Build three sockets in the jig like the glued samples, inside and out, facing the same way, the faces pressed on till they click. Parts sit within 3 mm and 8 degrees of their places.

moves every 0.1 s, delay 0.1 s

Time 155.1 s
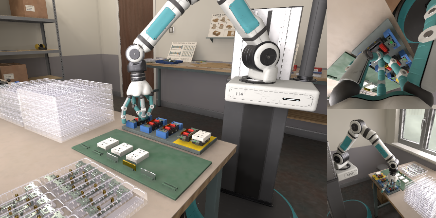C517 R479569465509599494576489436006t500493645i612463629m507510647r492512647l421475647e548438476

Rt500496500m503504500r498503500l490497496
Rt500499501r499501500l490497496
Rt500500502l490497495
Rt500500502l491497495
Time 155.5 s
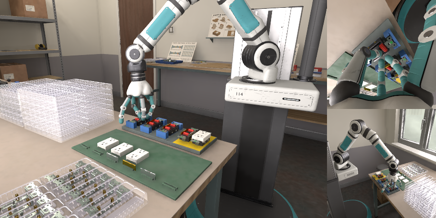C517 R479569465509599494576489436015t500489645i612463629m510514647r489515647l409471643e548438476

Rl491497495
Rt500499501l491497494
Rt500498501l491497494
Rt500497501l491497494
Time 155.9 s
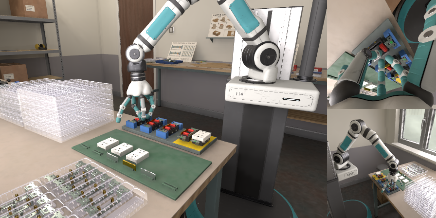C517 R479569465509599494576489436016t500489646i612463629m511515647r489515647l399467637e548438476

hold
R501499499t500496501l495498496
R501493495500502500500l496498497
R502488487500506500500
